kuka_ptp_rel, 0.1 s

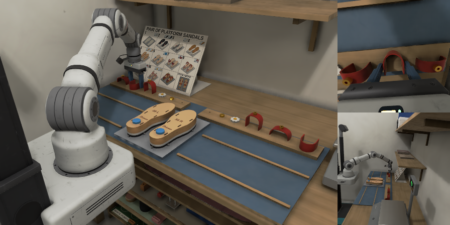R joints -32 64 55 0 60 34, 668 380 801, 0 0 -100, 4 100 0, 61. Torso joints 465. Base. Camera -320 -633 1390, 68 56 -48, 62 -78 -3

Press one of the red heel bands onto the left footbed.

PTP_REL {A1 0.01, A2 0.06, A3 -0.05, A4 0.00, A5 0.02, A6 0.00}
